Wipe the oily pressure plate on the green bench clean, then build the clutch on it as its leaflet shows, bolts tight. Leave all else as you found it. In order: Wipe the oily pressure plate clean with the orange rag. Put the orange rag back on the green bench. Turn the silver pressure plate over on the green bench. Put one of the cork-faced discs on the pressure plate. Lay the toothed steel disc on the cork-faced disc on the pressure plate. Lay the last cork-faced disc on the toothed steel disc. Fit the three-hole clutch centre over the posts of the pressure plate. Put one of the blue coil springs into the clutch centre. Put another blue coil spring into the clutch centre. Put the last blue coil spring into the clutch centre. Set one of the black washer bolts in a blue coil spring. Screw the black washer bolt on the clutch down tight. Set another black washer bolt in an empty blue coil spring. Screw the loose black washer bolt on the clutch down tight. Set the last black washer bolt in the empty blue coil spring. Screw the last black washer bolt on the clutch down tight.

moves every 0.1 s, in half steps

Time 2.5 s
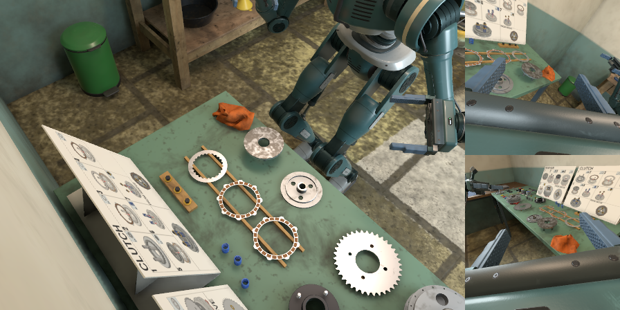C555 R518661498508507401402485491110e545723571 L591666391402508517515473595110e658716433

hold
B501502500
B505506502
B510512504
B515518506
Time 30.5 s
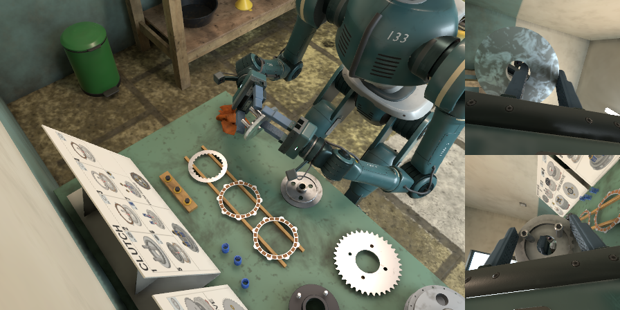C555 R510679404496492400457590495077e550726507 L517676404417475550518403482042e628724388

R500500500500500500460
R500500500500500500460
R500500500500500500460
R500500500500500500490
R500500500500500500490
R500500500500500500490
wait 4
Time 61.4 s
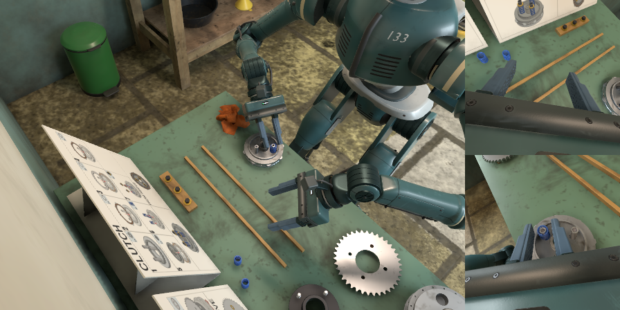C555 R528709408523556420404501473028e515706521 L521697346423564504506500600075e636677338

R435458525504522500500 L438546404499486498460
R399462523503536501500 L441550417500486500468
R378464522503546501500 L454548446500490500500
R370466524503548501500 L468540475
R367470526501550502500 L483524491
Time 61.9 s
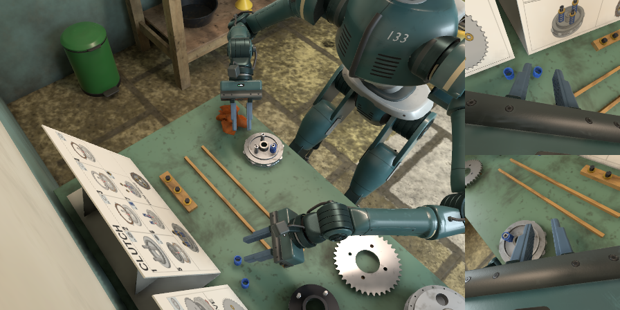C555 R506700413501558419400502500028e510699526 L509707329424565498497500600034e624681341

R368476525502550503500 L495510499
R380482525504546502500
R397488522503540501500
R426492516501528502500
R457496510501518502500
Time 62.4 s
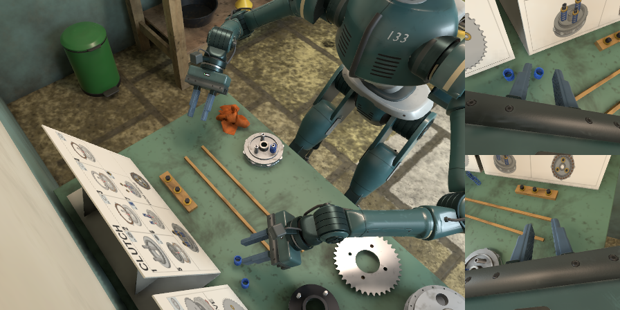C555 R475695420469560426408501539028e507697525 L508710329424564497497500600034e623681341

R481498504
hold
hold
hold
L489512497
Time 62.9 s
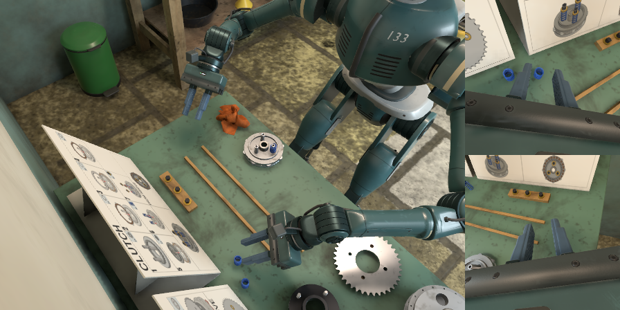C555 R472694421465560428410500544028e507697525 L508710328424564497497500600034e623681341

R500500500 L479524496
L477530497
L486526497
R500500500 L490520499
L493518500
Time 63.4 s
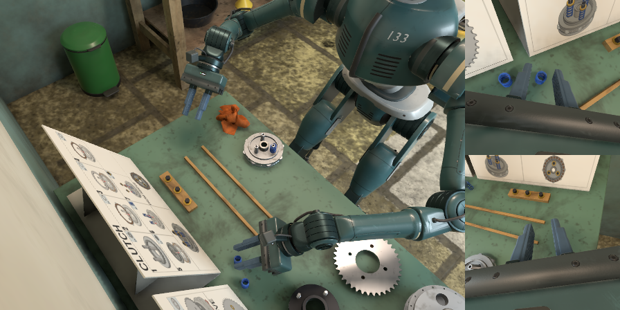C555 R472694421465560428410500543028e507697525 L503716328424564497497500600034e619683343

hold
L500504500
hold
L500500500500500500466
hold
hold
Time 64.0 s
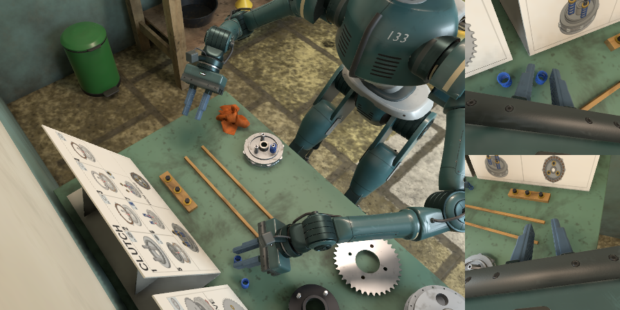C555 R472694421465560428410500543028e507697525 L503717328424565497497500600025e618684343

hold
hold
hold
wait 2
L502478511500502500500
L506458526500504500500
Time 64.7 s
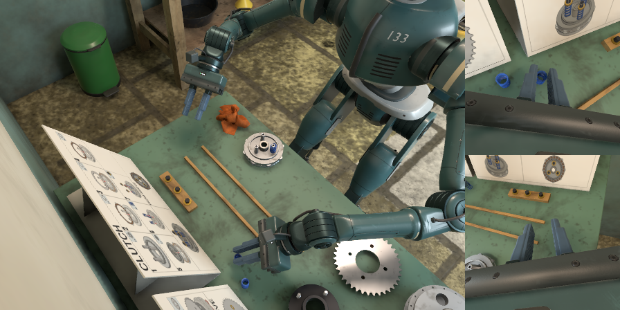C555 R472694420465560428410500543028e507697525 L503714329423564498498500600017e619684343

L515454563500510500500
L523464601501518502500
L528472625501522502500
L529474634500522500500
L528476637500522500500
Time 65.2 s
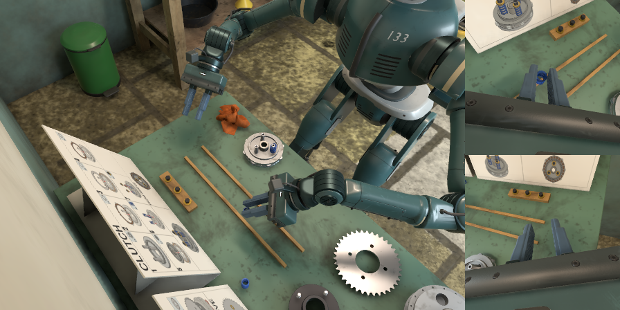C555 R472694421465560428410500543028e507697525 L509705358424564510513500599017e624683342

L528480637500524500500
L530482636503524501500e490504503
L530482636503524501500
L530486636501524502500
L529490639500524500500
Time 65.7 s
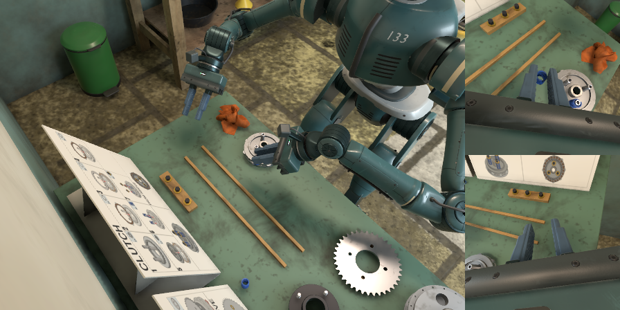C555 R472694421465560428410500543028e507697525 L516701393427563527534500594017e620686344

L530496636500522500500
L527500624501520502500
L521514590501516502500
L511524554500510500500
L504520523
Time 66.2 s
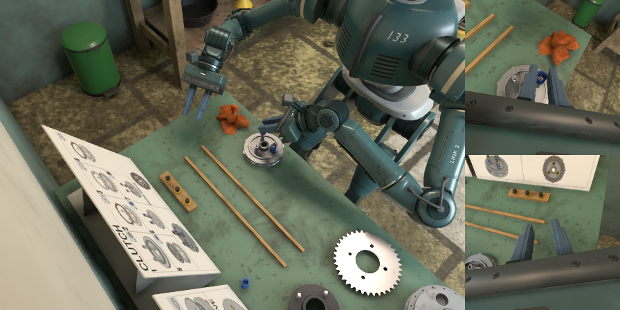C555 R472694421465560428410500543028e507697525 L521703417431562536546500589017e612692350

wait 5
L499500498
hold
L499500498
hold
hold
L502508499499500498500
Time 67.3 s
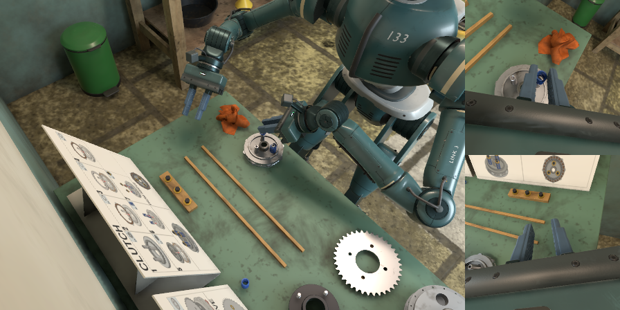C555 R472694421465560428410500543028e507697525 L521704418431563536546500589017e612692350

L502518499498500497500
L500526500
L500530500
L501532502
L500530500
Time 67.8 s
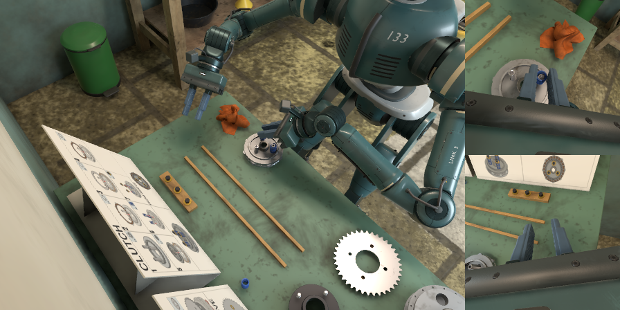C555 R472694421465560428410500543028e507697525 L521711417432564536546500589017e614695351

L500518500
hold
hold
L500500500500500500500
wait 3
L500500500500500500511
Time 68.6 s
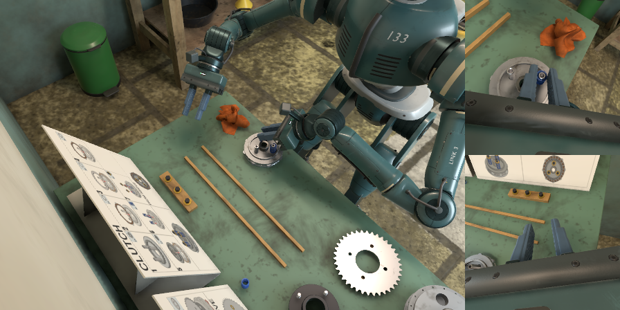C555 R472694421465560428410500543028e507697525 L521712418431563536547500588017e615696352

hold
hold
hold
hold
L506486490499498498500
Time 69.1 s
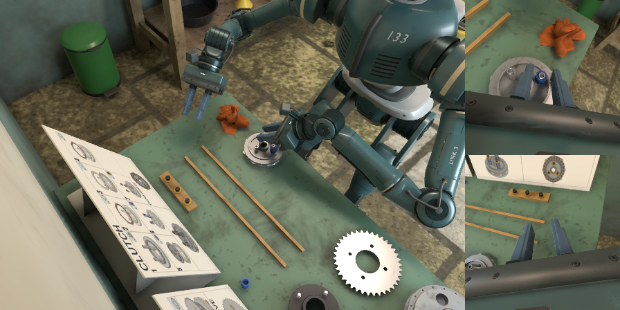C555 R472694421465560428410500543028e507697525 L521712418431563536547500589028e615696352

L512470474498494497500
L506466436500484496500
L492476397500472496500
L484482372500466496500
L484486368500464496506
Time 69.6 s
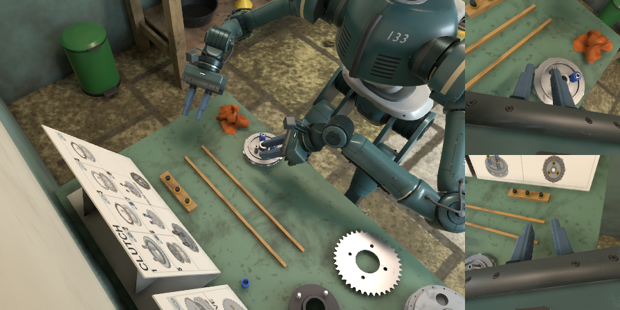C555 R472694421465560428410500543028e507697525 L521705395428566521527499596028e620690346

L483488366500462496500
L483492366500462496500
L483494366500464496500e514474485
L483496363500462496500e511476487
L484498365500462496500e504482491
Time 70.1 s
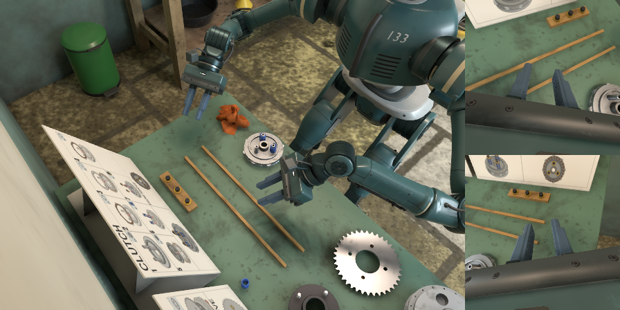C555 R472694421465560428410500543028e507697525 L517703359428569496493499600034e626684342

L486502367500462496500e499488494
L484504365500462496500e490486494
L486506367500464496500
L485510374500466496500
L484516384499468498500
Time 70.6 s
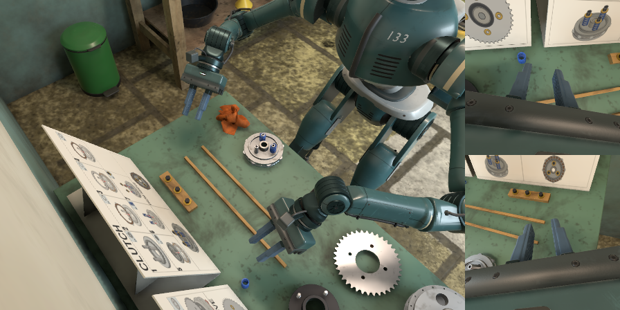C555 R472694421465560428410500544028e507697525 L514705325436572474462500593034e623680341

L481524418499478498500
L482530457499490498500
L487522487
L493512497498498501500
hold
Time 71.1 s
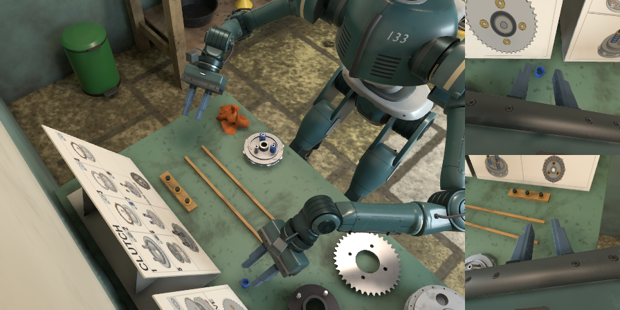C555 R472694421465560428410500543028e507697525 L511710316439572468455501589034e618681342

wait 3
L501500502
hold
L501500502
hold
hold
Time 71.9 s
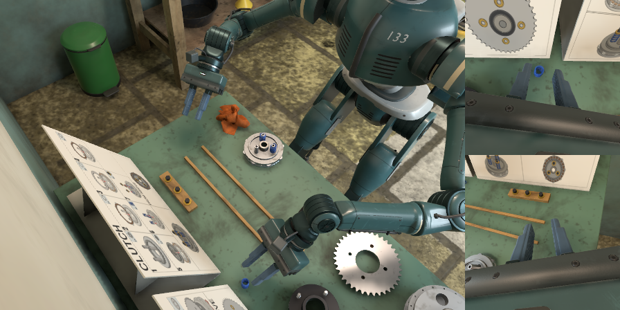C555 R472694421465560428410500543028e507697525 L511710316438572468455501589034e618681342

L491512493
L483524487501502502500
L482528490
L489526493
L492522495
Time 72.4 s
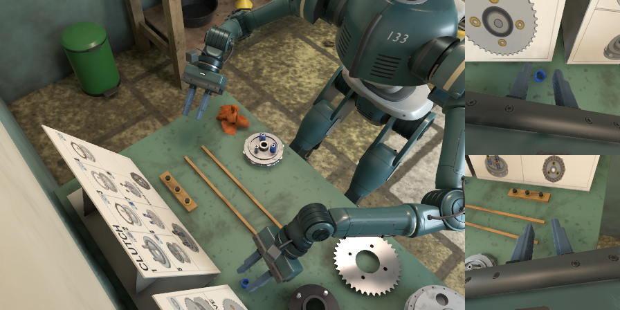C555 R472694421465560428410500543028e507697525 L508715314438572469456500590034e615683344

L495518496
L497510499
L500504500
hold
L500500500500500500466
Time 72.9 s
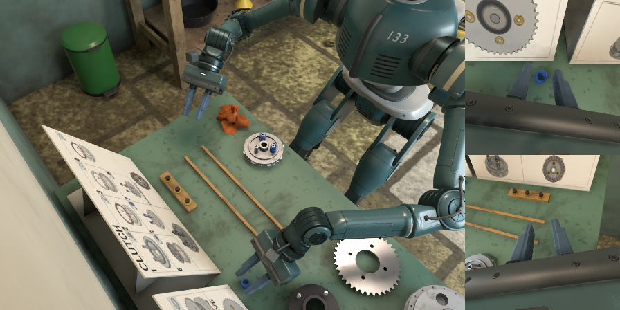C555 R472694421465560428410500543028e507697525 L507718314438572469456500590034e615684344

hold
hold
hold
hold
hold
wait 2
